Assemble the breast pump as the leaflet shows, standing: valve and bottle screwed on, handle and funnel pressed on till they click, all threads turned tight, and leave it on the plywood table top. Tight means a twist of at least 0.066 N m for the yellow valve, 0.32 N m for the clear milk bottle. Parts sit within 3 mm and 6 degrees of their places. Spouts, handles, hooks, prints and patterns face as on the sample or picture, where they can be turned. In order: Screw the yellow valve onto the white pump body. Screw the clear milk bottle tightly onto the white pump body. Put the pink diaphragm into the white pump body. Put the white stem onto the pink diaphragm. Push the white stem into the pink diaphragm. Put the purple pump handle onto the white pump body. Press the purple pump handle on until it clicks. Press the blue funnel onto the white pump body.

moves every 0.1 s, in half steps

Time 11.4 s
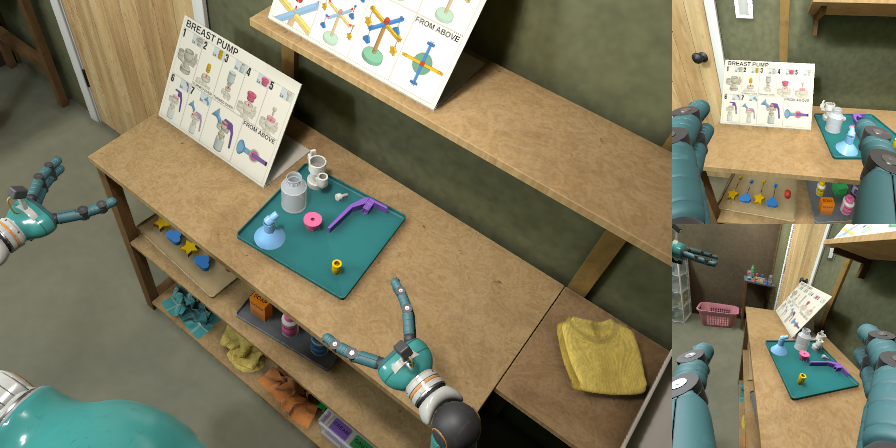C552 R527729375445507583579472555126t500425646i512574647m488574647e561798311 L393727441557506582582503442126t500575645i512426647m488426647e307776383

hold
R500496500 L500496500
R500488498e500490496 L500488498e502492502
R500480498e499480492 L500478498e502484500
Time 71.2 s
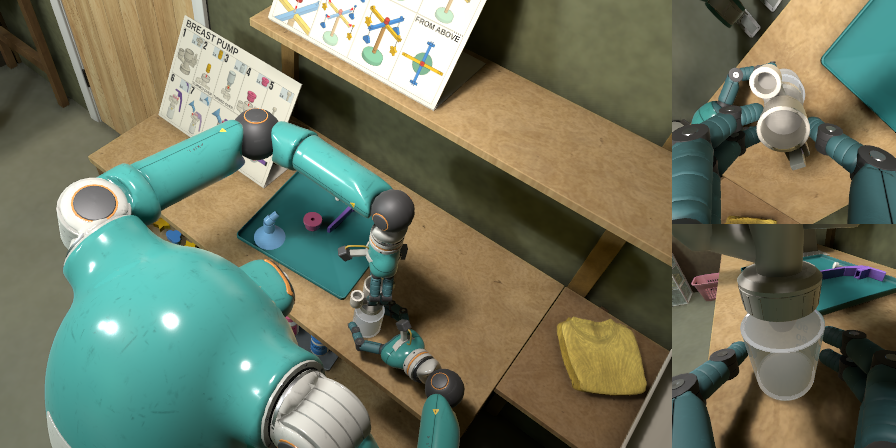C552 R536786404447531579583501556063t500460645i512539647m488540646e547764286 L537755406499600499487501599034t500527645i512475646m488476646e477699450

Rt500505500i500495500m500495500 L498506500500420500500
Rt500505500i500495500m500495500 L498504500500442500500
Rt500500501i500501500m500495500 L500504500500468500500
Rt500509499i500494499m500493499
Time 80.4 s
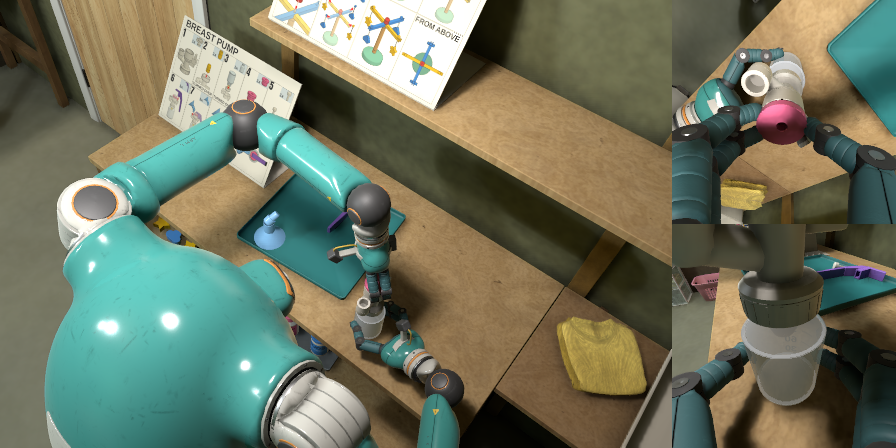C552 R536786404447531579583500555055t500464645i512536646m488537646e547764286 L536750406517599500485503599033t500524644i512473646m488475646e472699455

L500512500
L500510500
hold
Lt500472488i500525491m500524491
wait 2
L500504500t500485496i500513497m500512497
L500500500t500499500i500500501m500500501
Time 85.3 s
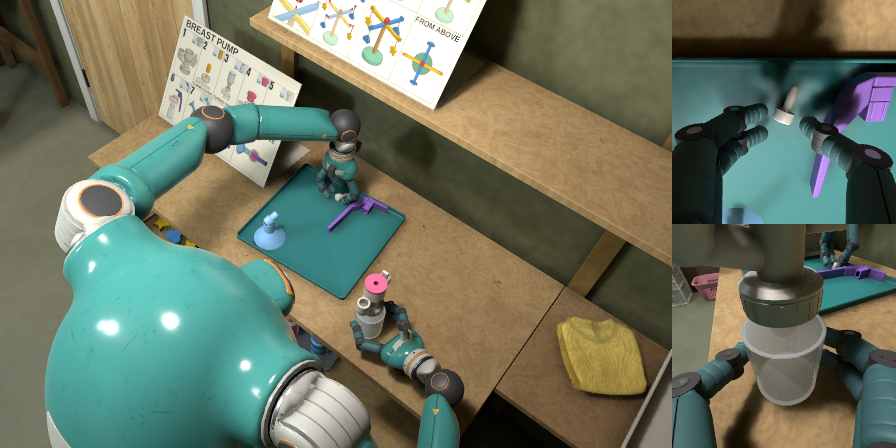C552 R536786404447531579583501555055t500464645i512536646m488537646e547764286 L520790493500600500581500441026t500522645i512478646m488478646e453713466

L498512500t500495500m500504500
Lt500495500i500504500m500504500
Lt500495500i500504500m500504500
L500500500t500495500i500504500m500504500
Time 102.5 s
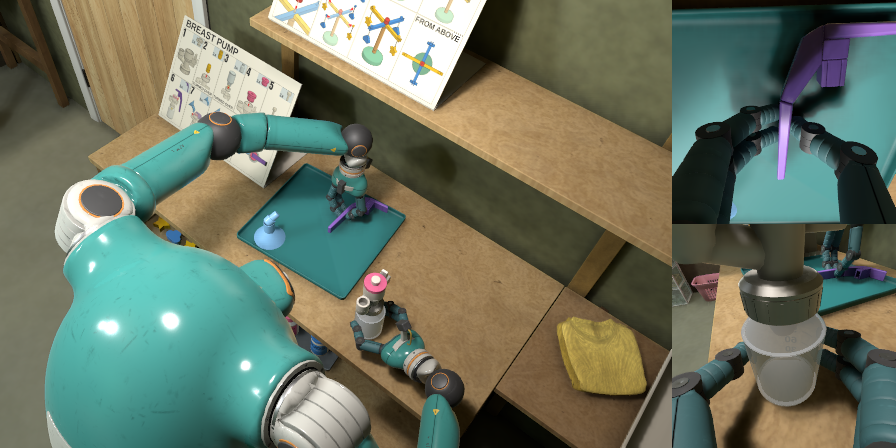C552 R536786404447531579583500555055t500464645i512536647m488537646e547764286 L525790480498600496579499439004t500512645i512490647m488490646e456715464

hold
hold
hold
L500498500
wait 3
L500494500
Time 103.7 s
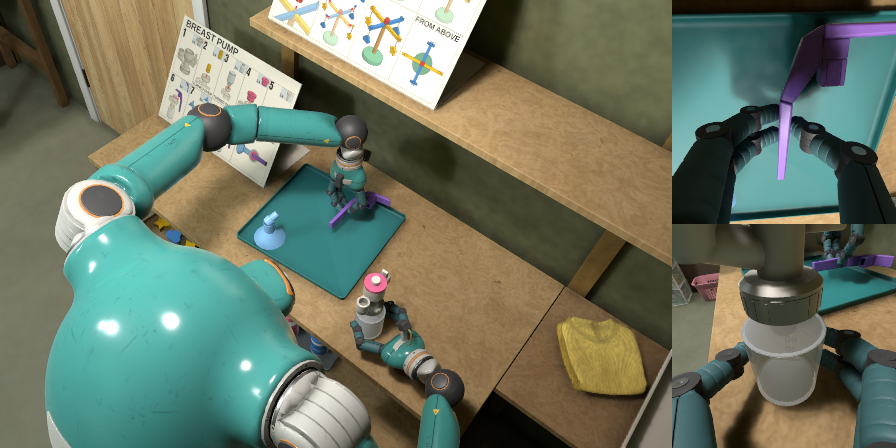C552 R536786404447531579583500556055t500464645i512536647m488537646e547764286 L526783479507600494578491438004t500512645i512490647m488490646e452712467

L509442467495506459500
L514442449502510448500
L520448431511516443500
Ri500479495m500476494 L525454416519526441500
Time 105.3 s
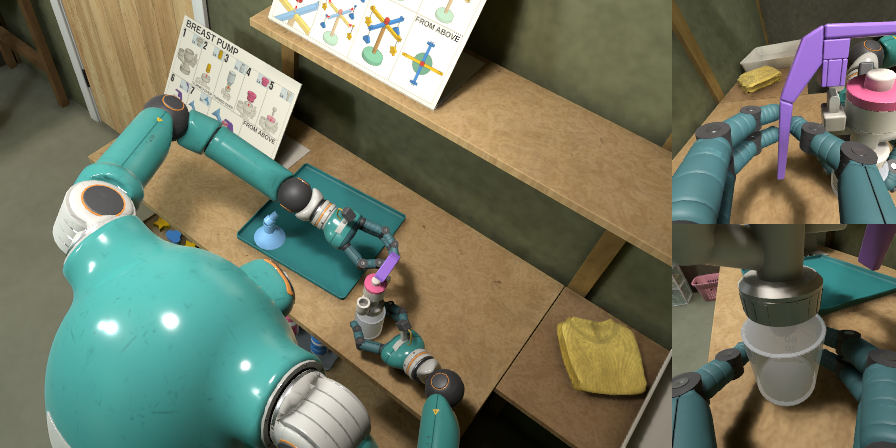C552 R536786404447531579583501555055t500464645i512536647m488537646e547764286 L544756423583522449445526421004t500512645i512490647m488490646e430713473

L501496492505518484500e524480500
L500498496503510492500
hold
hold
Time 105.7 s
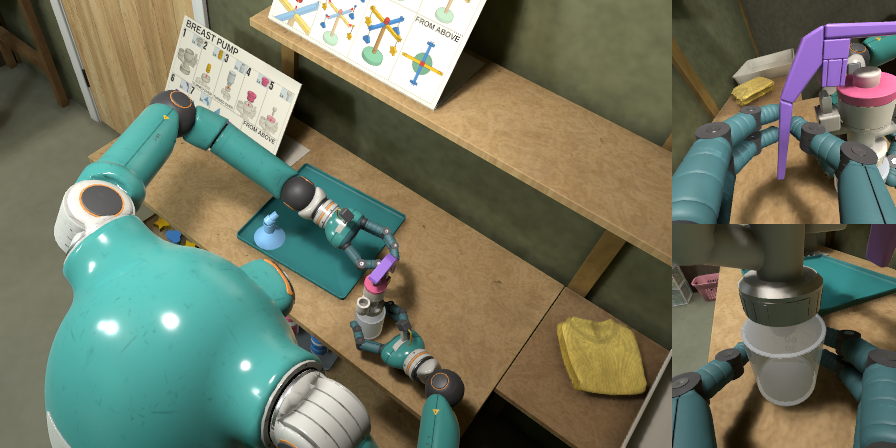C552 R536786404447531579583501555055t500464645i512536647m488537646e547764286 L544756423581519444441531425004t500512645i512490647m488490646e434710473

hold
L502502500500498500500
L502506498
L504510496502498500500
L504508498
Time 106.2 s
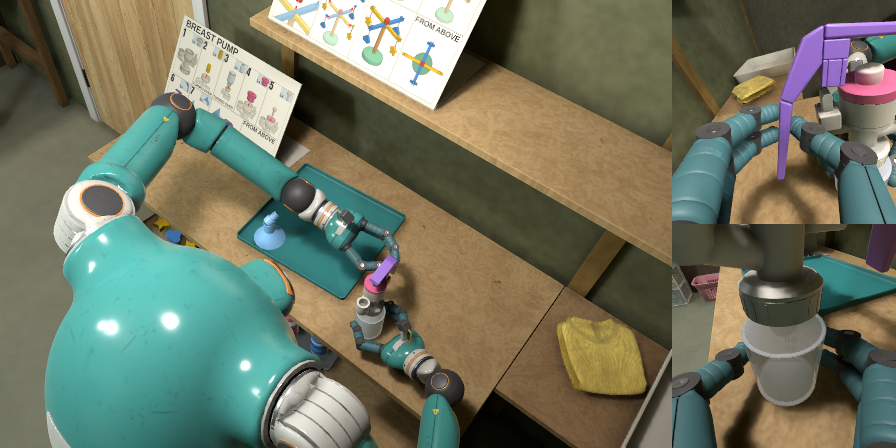C552 R536786404447531579583501555055t500464645i512536647m488537646e547764286 L545757422582519445442531425004t500512645i512490647m488490646e434711473

L502506500500498500500
L500504502
L500502506
L499500510
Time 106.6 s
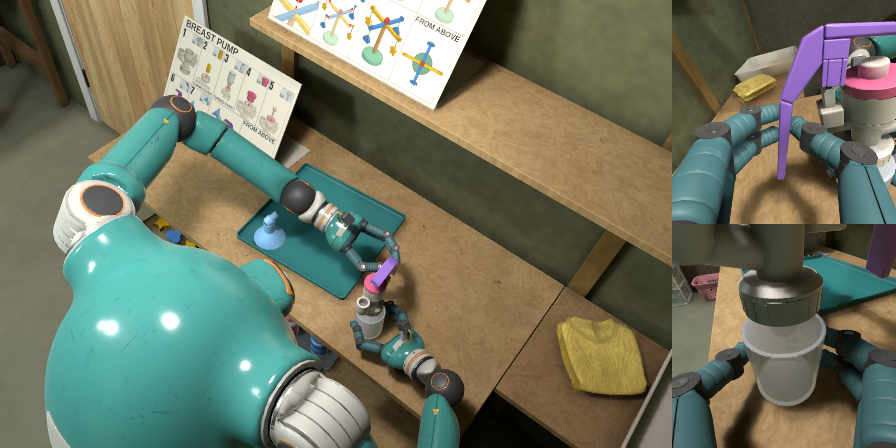C552 R536786404447531579583501555055t500464645i512536647m488537646e547764286 L545758423582519446443531424004t500512645i512490647m488490646e434712472

L500504506494500500500
L500510500486500499500
L500514496482500499500
L500512496482500499500
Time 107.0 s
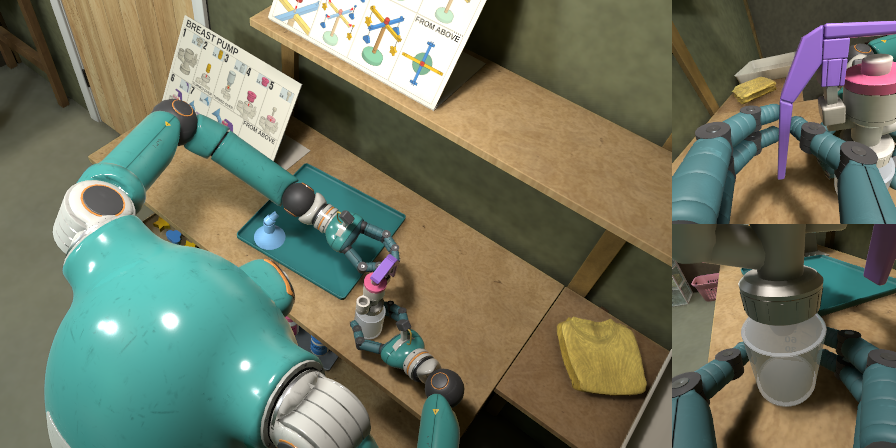C552 R536786404447531579583501555055t500464645i512536647m488537646e547764286 L545760423582514445443525422004t500512645i512490647m488490646e434715472

L500510496482500499500
L502510494484500497500
L502510494484500497500
L500510494486500499500
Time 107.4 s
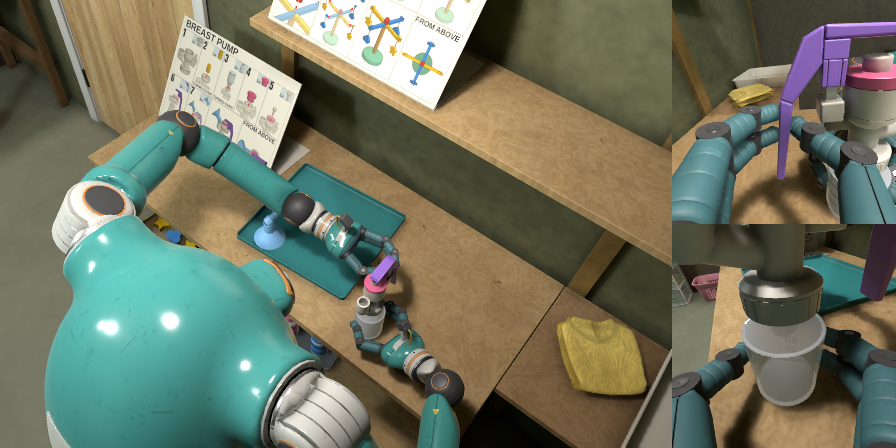C552 R536786404447531579583501556055t500464645i512536647m488537646e547764286 L545762422582505443443516419004t500512645i512490646m488490646e435721470

L500510496490500499500
L500512496494500500500
L500512496496500500500
L500512498
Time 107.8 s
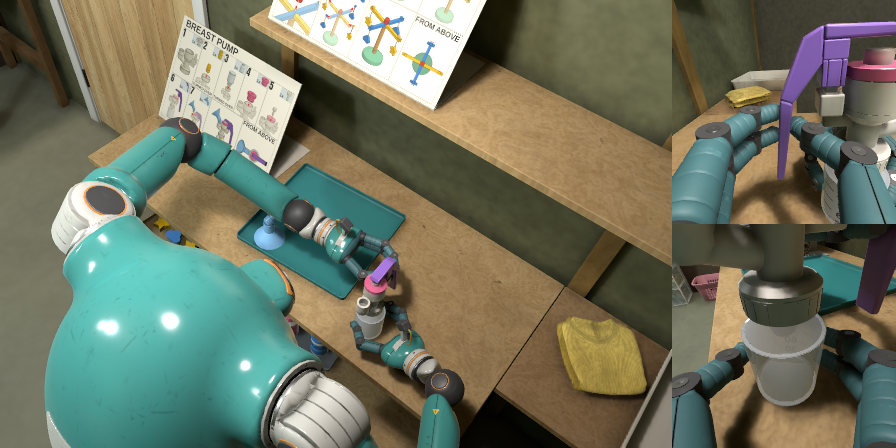C552 R536786404447531579583501556055t500464645i512536647m488537646e547764286 L545764421582502443443512419004t500512645i512490646m488490646e436724469

L500508500
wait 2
Lt500489495i500509496m500509496
L498500500t500501500i500501500m500501500
Lt500502500i500499500m500499500
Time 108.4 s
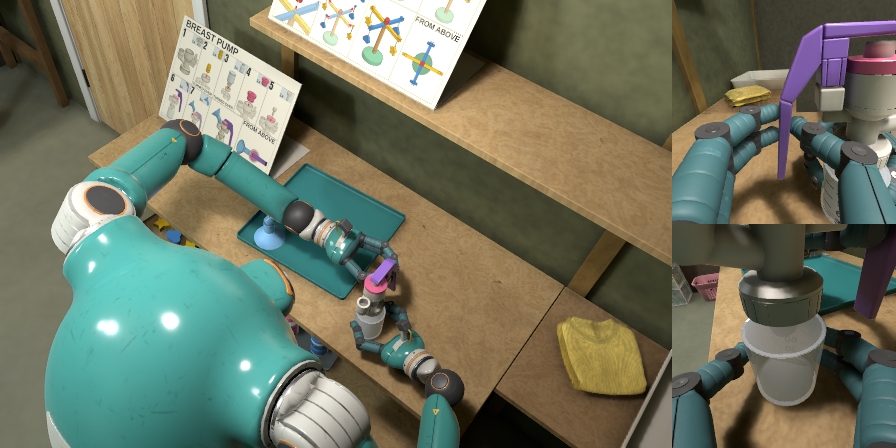C552 R536786404447531579583501555055t500464645i512536647m488537646e547764286 L545765421582502443443512419005t500513645i512490647m488490646e436725468

Lt500502500i500498500m500497500
Lt500503500i500496500m500496500
Lt500505500i500493500m500493500
hold
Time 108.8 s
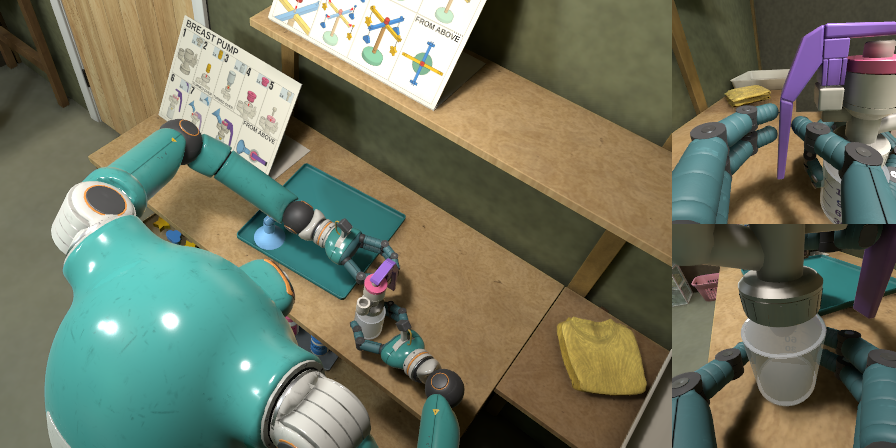C552 R536786404447531579583501555055t500464645i512536647m488537646e547764286 L545765421582502443443512418013t500517645i512486647m488486646e436725468

Lm500496500
L500498502
L496494504
L491486507
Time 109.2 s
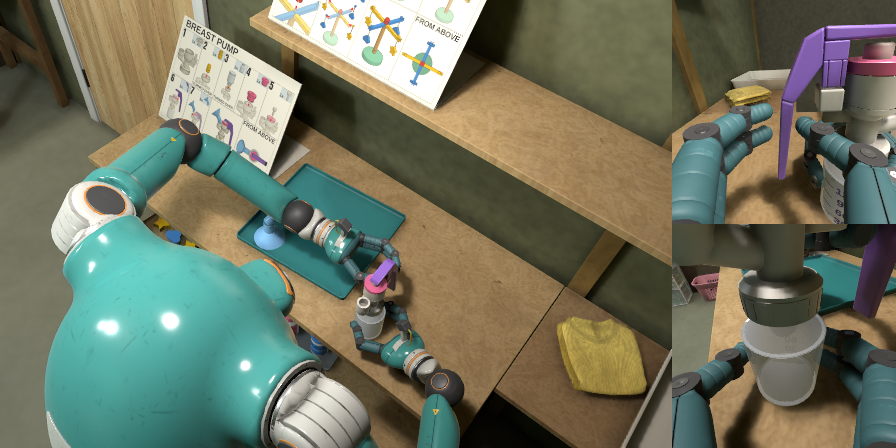C552 R536786404447531579583501555055t500464645i512536647m488537646e547764286 L545764421582502443443512419020t500519645i512482647m488482647e435724469

L481474512
L475460516500500504500t500503500i500497499m500497500
L475440510499502512500
L482426501502502520500i500498500
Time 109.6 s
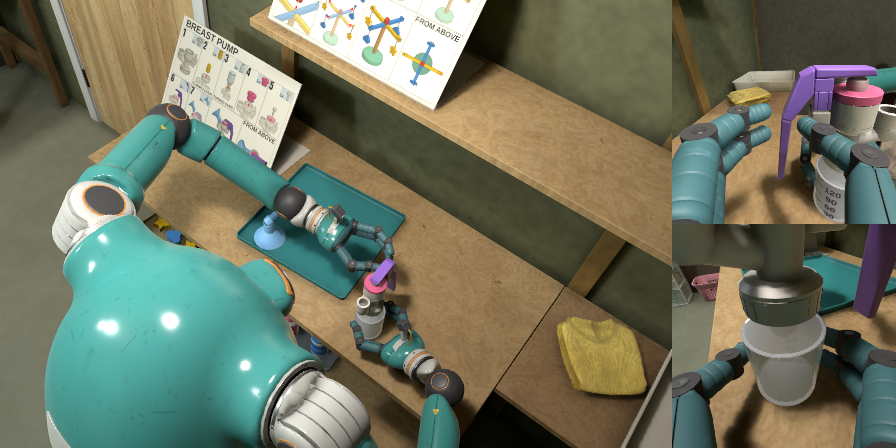C552 R536786404447531579583501556055t500464645i512536647m488537646e547764286 L541758424582504443443510418023t500521645i512481646m488481647e430715473

L495428488506500527500
L508440477508498531500
L512462473508498527500
L512482479509498519500
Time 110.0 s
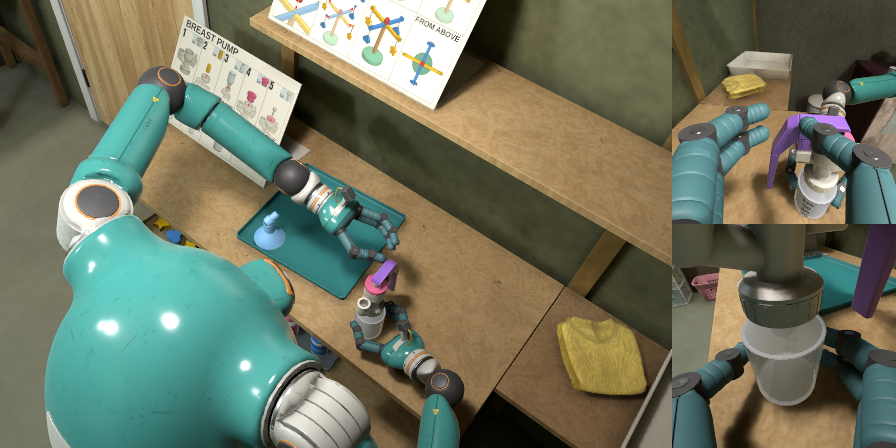C552 R536786404447531579583501555055t500464645i512536647m488537646e547764286 L541743420580524444442502418026t500522645i512479647m488479647e431696475

L507494489505498510500
hold
hold
hold
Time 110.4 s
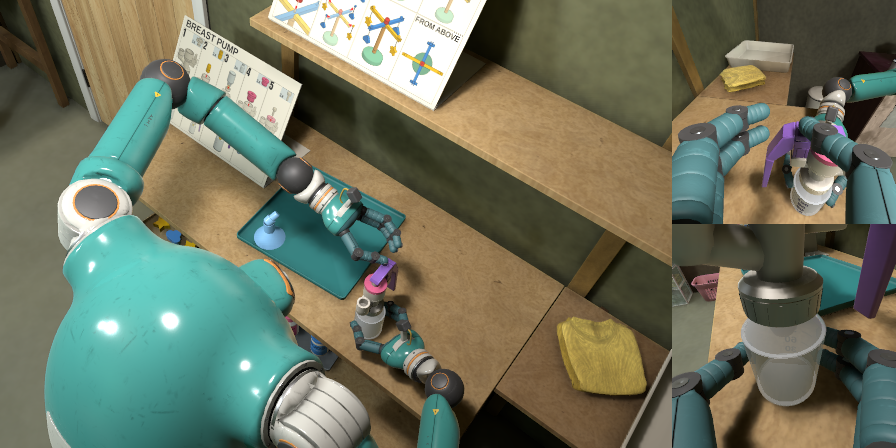C552 R536786404447531579583501555055t500464645i512536647m488537646e547764286 L541742418579529446443501418026t500522645i512479647m488479647e433693474

L502502498
L502504498
L500508498
L500510498
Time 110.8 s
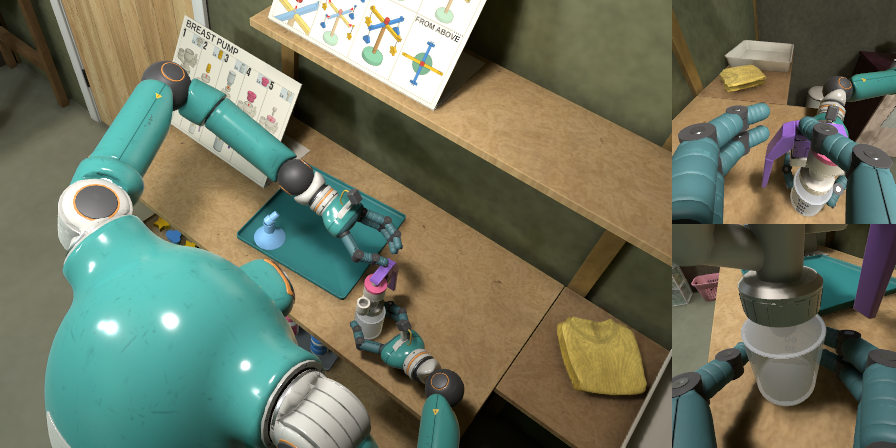C552 R536786404447531579583501556055t500464645i512536647m488537646e547764286 L542744418579529446443501418026t500522645i512479647m488479647e433694474

L500512500
L500514500
L500516500
L500520502
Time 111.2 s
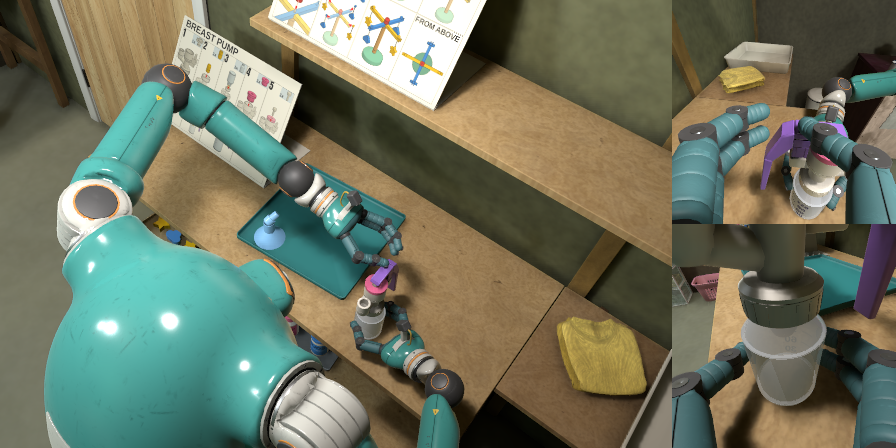C552 R536786404447531579583501555055t500464645i512536647m488537646e547764286 L542744418579528445443501418025t500522645i512479647m488479647e434695474

Lt500501501
hold
L498518502504500502500
hold
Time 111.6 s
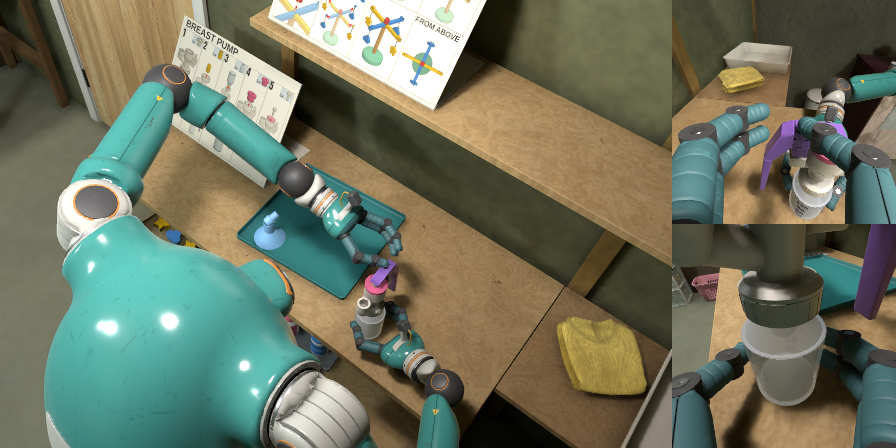C552 R536786404447531579583501555055t500464645i512536647m488537646e547764286 L542744417579527445442500418025t500521645i512479647m488479647e434695474

L500516504
L500512504t500502501
L500504504502498502500
L496494504496492506500
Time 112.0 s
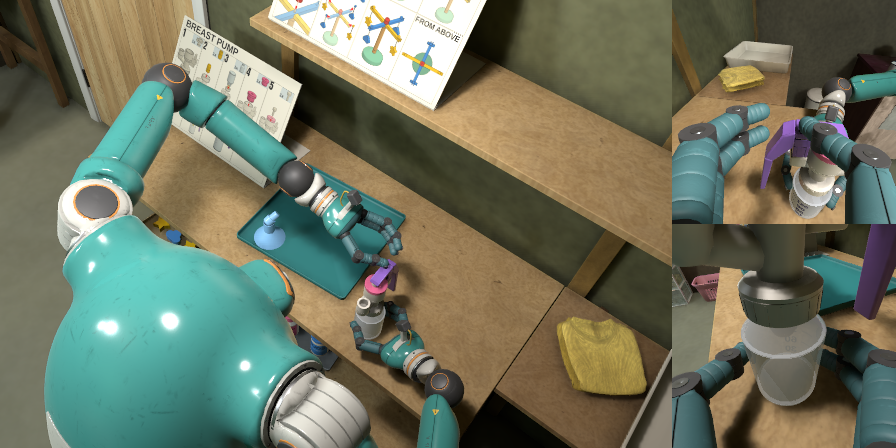C552 R535786404447531579583501555055t500464645i512536647m488537646e547764286 L542744418579528446444499417026t500523646i512479647m488479647e434695474

L492482505487486509500t500505501i500496500m500496500
L485472507475478512500t500509500i500491500m500491500
L481476509465472515500t500507500i500492500m500492500
L475486512457468517500t500504499
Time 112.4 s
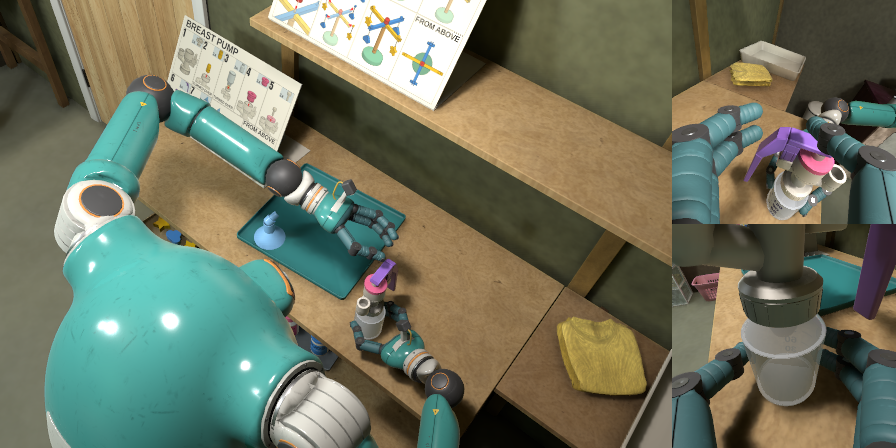C552 R536786404447531579583501556055t500464645i512536647m488537646e547764286 L539739420585526454460475412041t500530646i512472647m488472647e424703475

L471492516450464518500e420636475
L462498521444462518500e419638459
L458502523439460515500e422632444
L448512526432456517500e418628425
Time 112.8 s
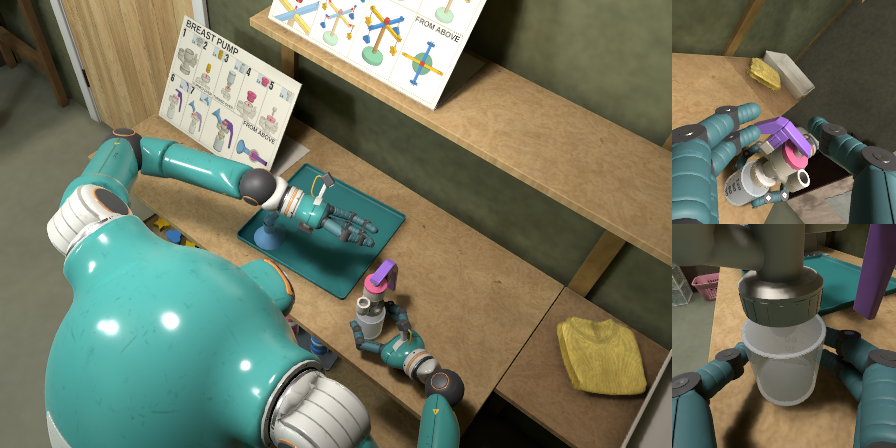C552 R536786404447531579583501556055t500464645i512536647m488537646e547764286 L531739424592522468487440421043t500530645i512471647m488471647e407732467

L439516531424454516500e415620409
L431526537419452513500e410606394
L425534538415452511500
L419538540413454509500
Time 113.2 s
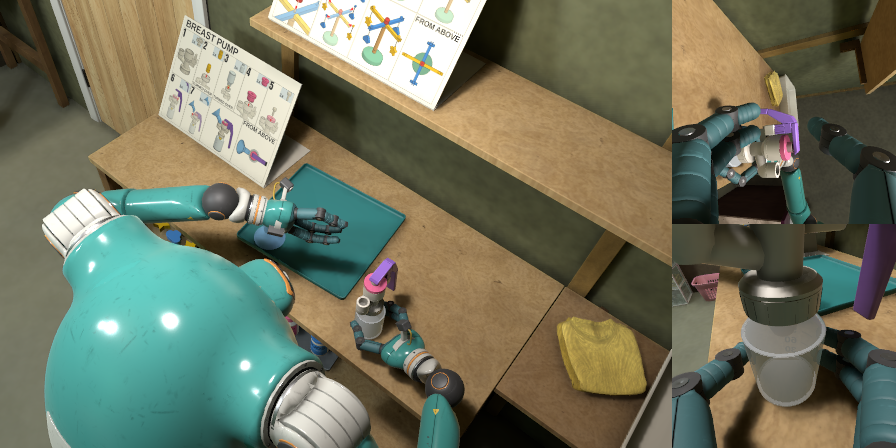C552 R536786404447531579583500556055t500464645i512536647m488537646e547764286 L514745433598519492517404479043t500530645i512471647m488471647e388754445

L414546541411456507500
L410552543409456505500
L408556547409456503500
L408560547410458499500e430496398
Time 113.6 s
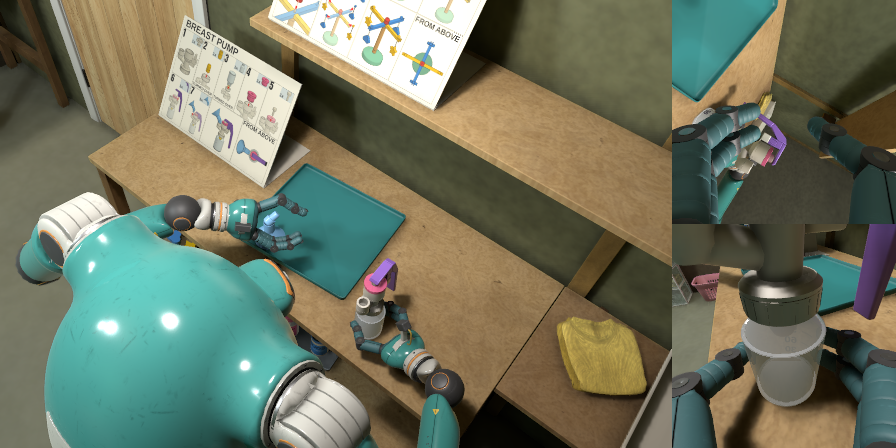C552 R536786404447531579583501556055t500464645i512536647m488537646e547764286 L494756443597523511515415550043t500530645i512471647m488471647e370761419

L410564549410458497500e439486411
L416564549408458497500e459490416
L422560548410456495500e476496424
L432558543420460494500e489500437
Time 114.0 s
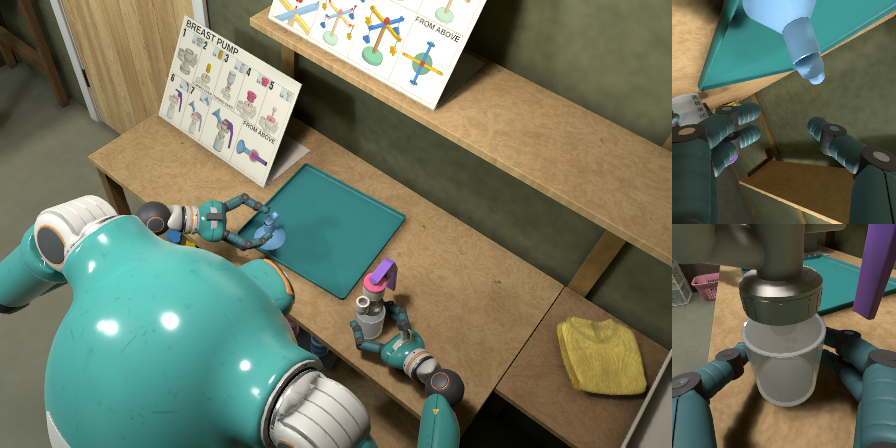C552 R536786404447531579583501556055t500464645i512536646m488537646e547764286 L475770454592531523488466593043t500530645i512471647m488471647e360759401

L445552538430464492500e496504452
L464534527450474492500e505506468
L478524518468484495500
L489512511484492499500
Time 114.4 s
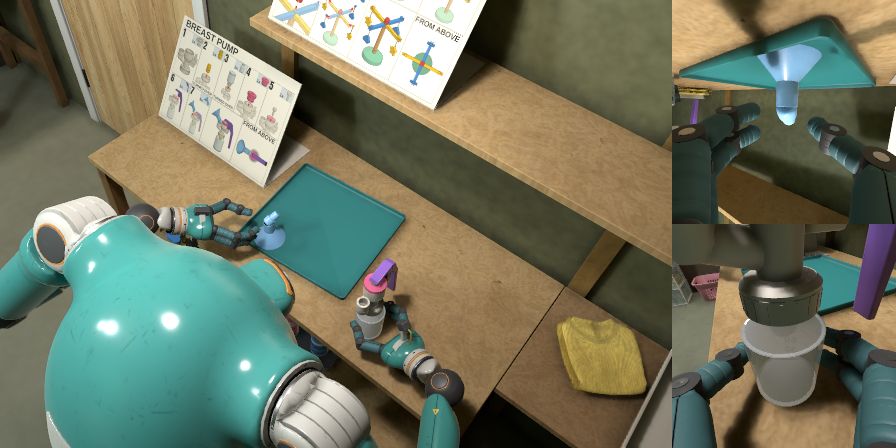C552 R536786404447531579583500556055t500464645i512536647m488537646e547764286 L468777459590534528471498596043t500530645i512471647m488471647e360760393

hold
hold
hold
L510506503
L522514506502500502500
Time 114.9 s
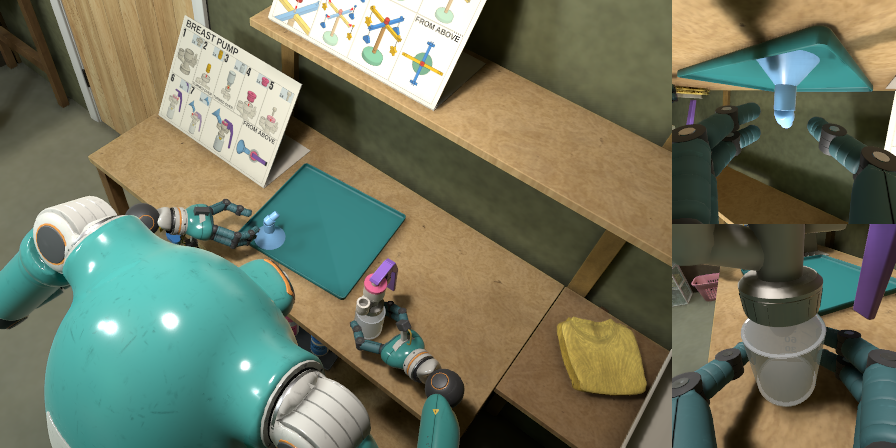C552 R536786404447531579583501556055t500464645i512536647m488537646e547764286 L468778460589535528470500595043t500530645i512471647m488471647e361761393

L529518508
L533516511
L529512510
L524510506t500496500i500505500m500504500
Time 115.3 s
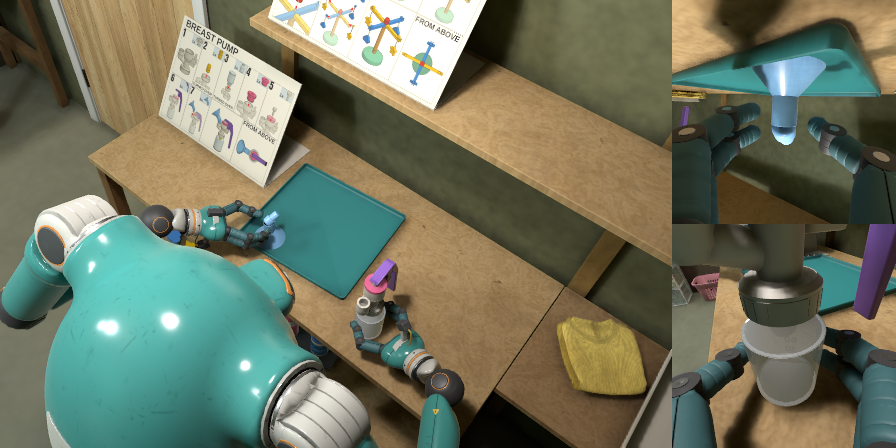C552 R536786404447531579583501555055t500464645i512536647m488537646e547764286 L475781462589536528470499595043t500530645i512471647m488471647e367765396

L516506503t500495500m500505500
L508504503t500495500i500505500m500505500
Lt500495500i500506500m500505500
Lt500495500i500505500m500505500
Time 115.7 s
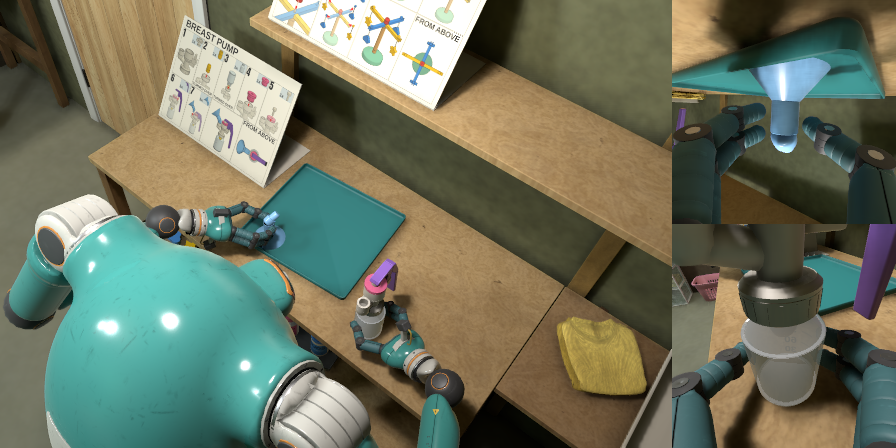C552 R536786404447531579583501556055t500464645i512536647m488537646e547764286 L477782463589536528470499595032t500525645i512476647m488476647e369767397

L500500500t500495500i500505500m500505500
Lt500495500i500506500m500505500
Lt500495500i500506500m500505500
Lt500500499i500501500m500505500
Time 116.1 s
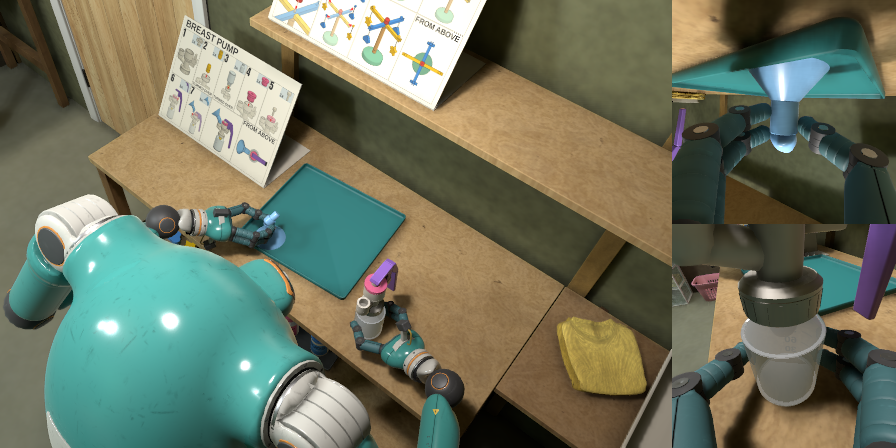C552 R536786404447531579583501556055t500464645i512536647m488537646e547764286 L477782463589536528470499595022t500520646i512481647m488481647e369767397

Lt500494498i500505498m500504499
Lt500481492i500515494m500513495
Lt500470486i500523490m500521491
Lt500469483i500525488m500524489
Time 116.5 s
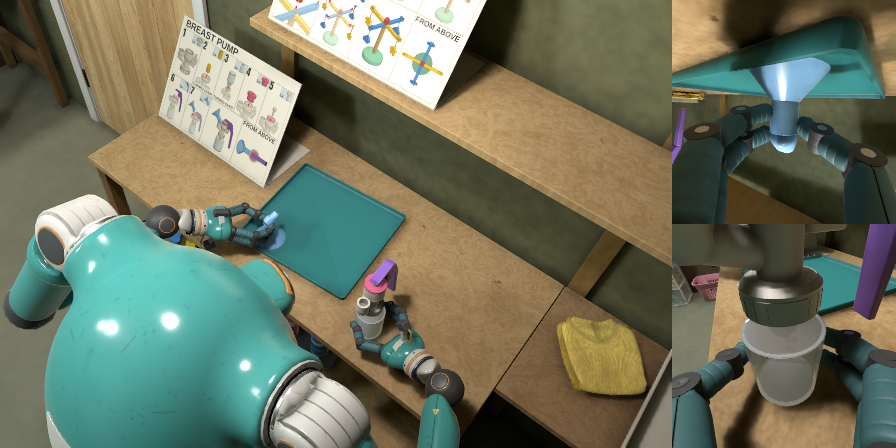C552 R536786404447531579583501556055t500464645i512536647m488537646e547764286 L477782463589536528470499595018t500518645i512483646m488483647e369767397

Lt500469483i500526488
Lt500470484m500525489
L500500500m500525488
L500494500
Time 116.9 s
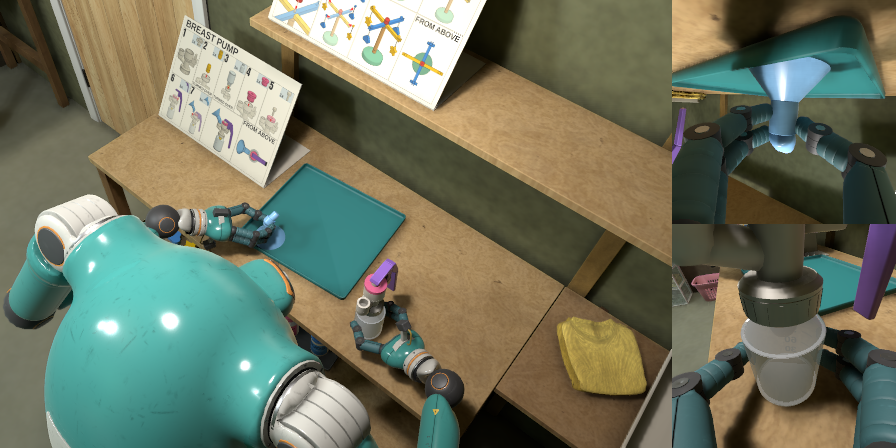C552 R536786404447531579583501555055t500464645i512536647m488537646e547764286 L477782462589536528470499595017t500517644i512483646m488483647e369767397

L502486500498500500500
L502474500492506501500
L502464500486514503500
L504458498474524504500
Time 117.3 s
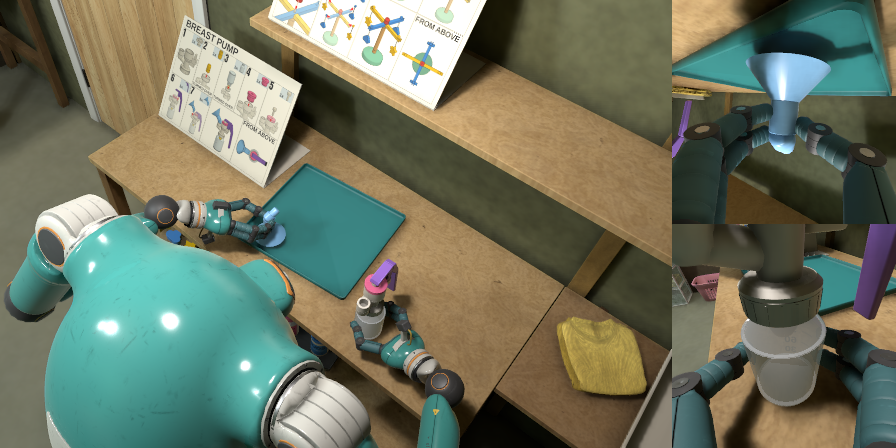C552 R536786404447531579583501555055t500464645i512536647m488537646e547764286 L477777462590538521475505597017t500517644i512483646m488482647e368765402

L509456493461534505500
L513454483455540512500
L518452473450544518500
L527450462452544524500
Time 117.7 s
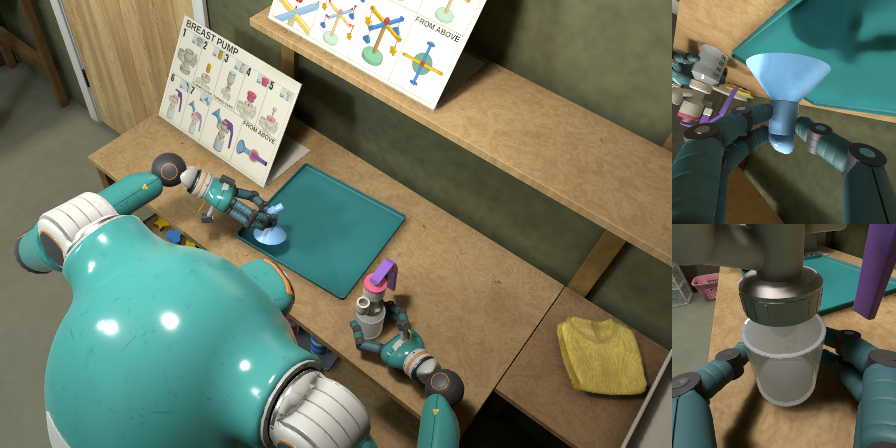C552 R536786404447531579583501555055t500464645i512536647m488537646e547764286 L480767458587546482501536593017t500517644i512483646m488482647e370757426

L534450451453544532500
L539450437457540541500
L546452425462536547500
L555454416469530556500
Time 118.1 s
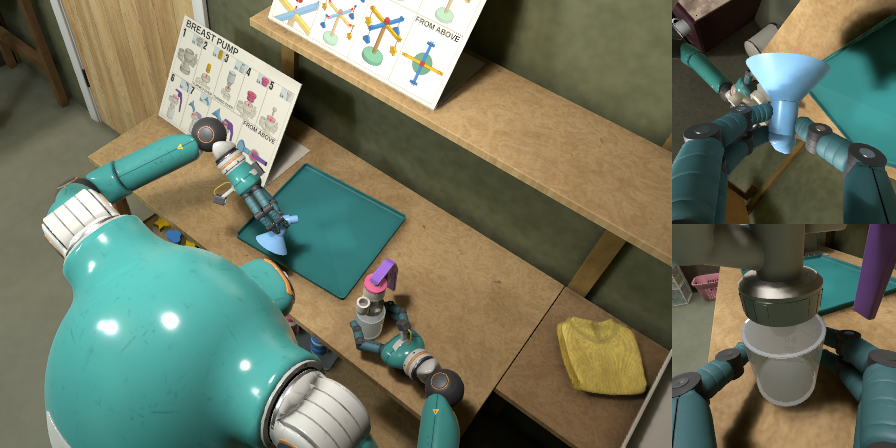C552 R536786404447531579583501555055t500464645i512536647m488537646e547764286 L488757443560555442511566574017t500517644i512483646m488482647e387748451

L562454409475524564500
L568458405480514571500
L572464404484506577500e672458536
L576472404489498581500e676458510
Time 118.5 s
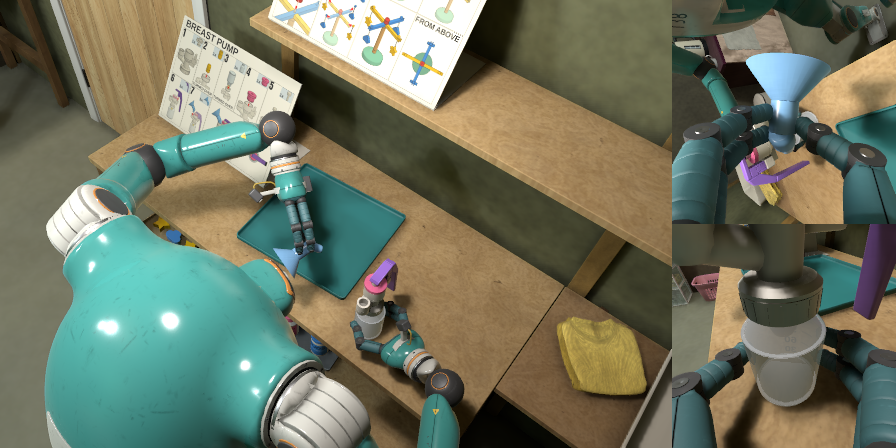C552 R536786404447531579583501555055t500464645i512536647m488537646e547764286 L502748422520565426480576562017t500517644i512483646m488482647e421738464

L582478408493492584500
L583486418497486586500e656434479
L580496428497482586500e639424469
L571502444500480576500e615424465
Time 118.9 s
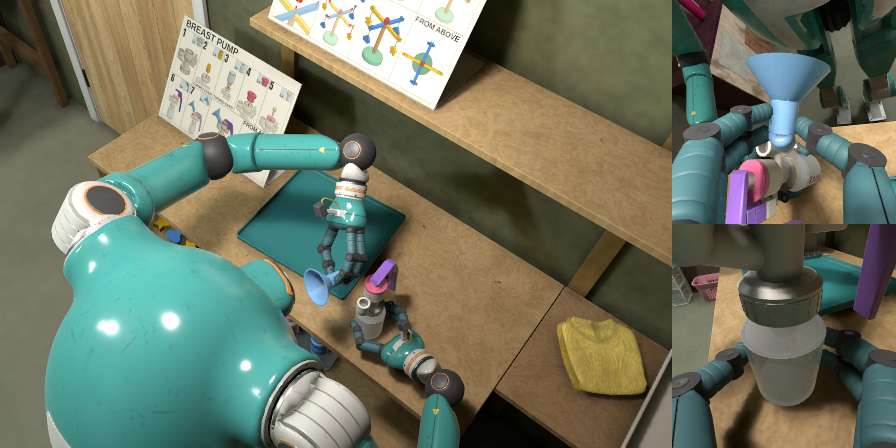C552 R536786404447531579583501556055t500464645i512536647m488537646e547764286 L517745406487564424438554556017t500517644i512483646m488482647e456724460

L559506461501482564500e591434461
Rm500477495 L542508477500486544500e563452469
L525506488500490526500e536470479
L512504497499494512500e515486489
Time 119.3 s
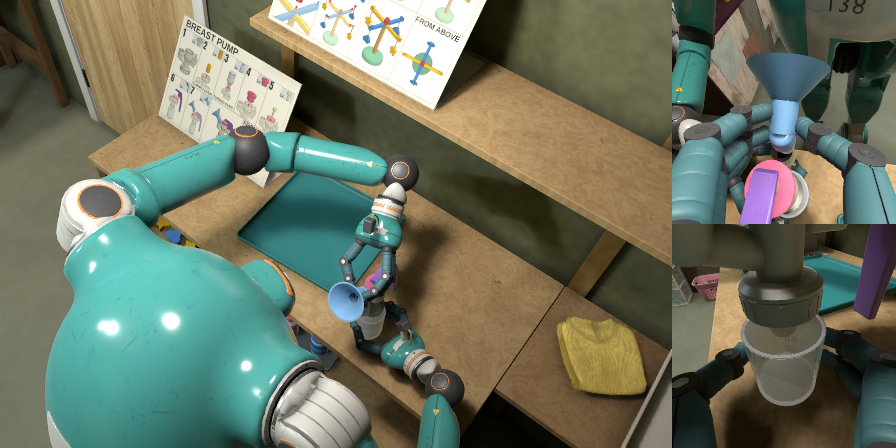C552 R536786404447531579583501556055t500464645i512536647m488537646e547764286 L528746397470553421414521547017t500517644i512483646m488482647e472713453

hold
L500500500
hold
L500500500500498498500t500471485m500526487
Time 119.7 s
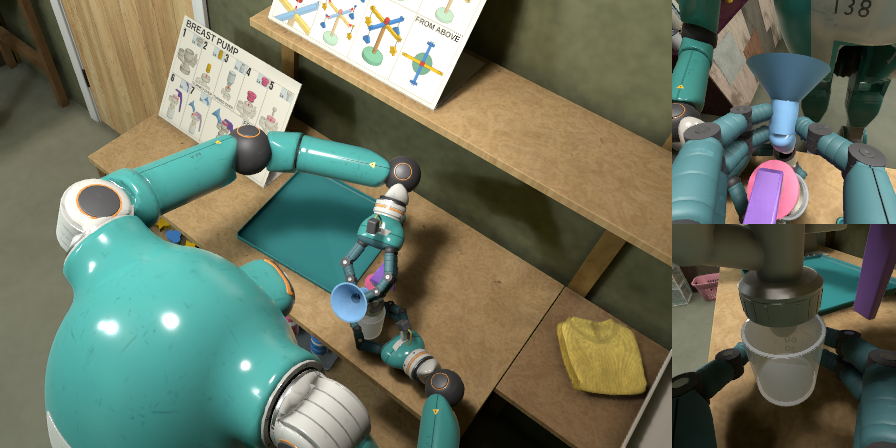C552 R536786404447531579583501556055t500464645i512536647m488537646e547764286 L529746397470553420413520546017t500517644i512483646m488482647e472713453

L502504502494494498500
L506506502490488497500
L504510502492490497500
L502510502
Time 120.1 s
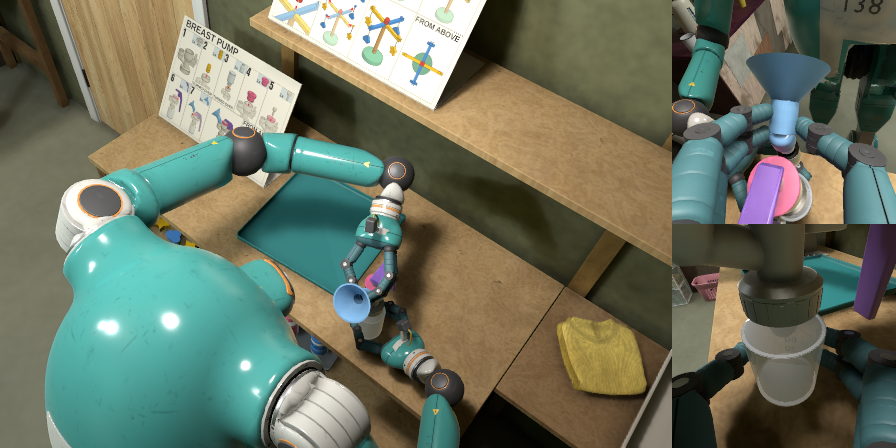C552 R536786404447531579583501555055t500464645i512536647m488537646e547764286 L530747398476549416411524539017t500517644i512483646m488483646e469715454

L500510500
L500510498
L500512500
L500512500
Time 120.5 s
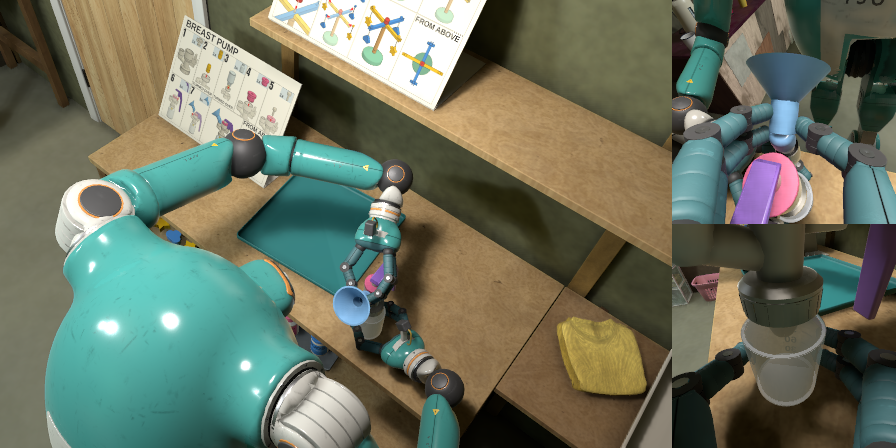C552 R536786404447531579583501555055t500464645i512536647m488537646e547764286 L530750397476549416411524539017t500517644i512483646m488483646e469717454

L500512500
L500510500
L500506500
hold
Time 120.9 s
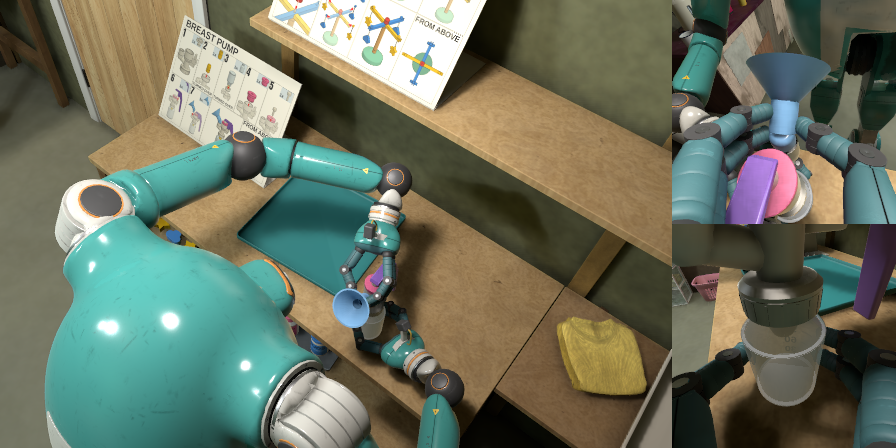C552 R536786404447531579583501555055t500464645i512536647m488537646e547764286 L530752397476549416411524539017t500517644i512483646m488483646e469718453

hold
Lt500478490i500519492m500520491
Lt500492497i500507498m500507498
Lt500501500i500499500m500499500
Lt500502500i500498500m500498500
Lt500503500i500497500m500497500
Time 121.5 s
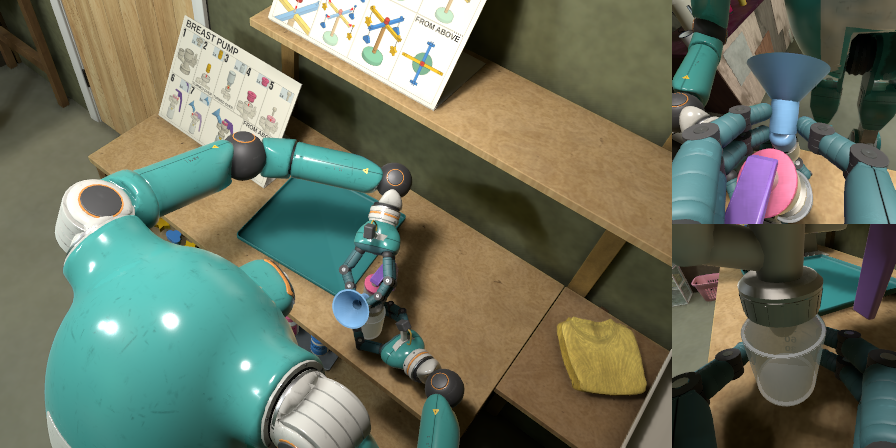C552 R536786404447531579583501555055t500464645i512536647m488537646e547764286 L530752397476549416411524539022t500520645i512481647m488481647e469718453

Lt500503500i500496500m500496500
Lt500508500i500493500m500493500
Lt500506501
hold
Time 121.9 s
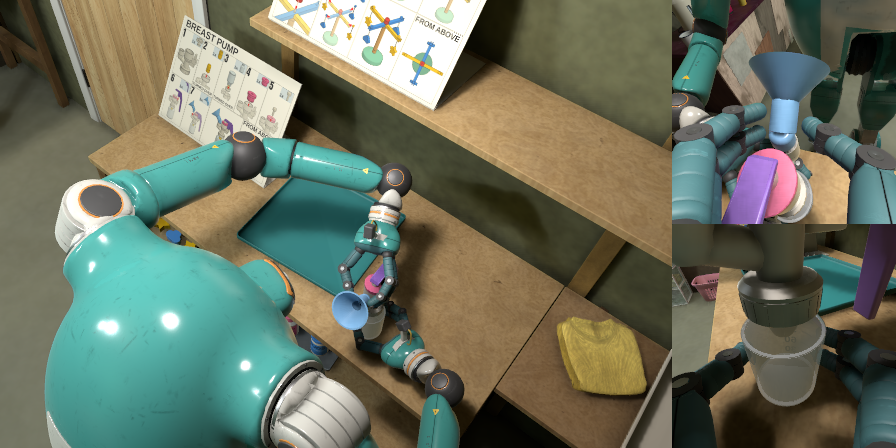C552 R536786404447531579583501556055t500464645i512536647m488537646e547764286 L530752397476549416411524539034t500526645i512475647m488475647e469718453

Li500498500
Lt500501500
hold
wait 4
L500494498517500493500
